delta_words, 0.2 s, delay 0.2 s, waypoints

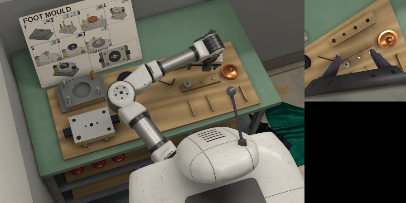R 198 1583 1021, -7 97 24, 100 6 5, 88. Base. Camera 1684, 0 88 48, 100 -1 0

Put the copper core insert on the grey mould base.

R right 109 down 17 away 23 tipnear 9 cw 9 tipright 3 B500500500
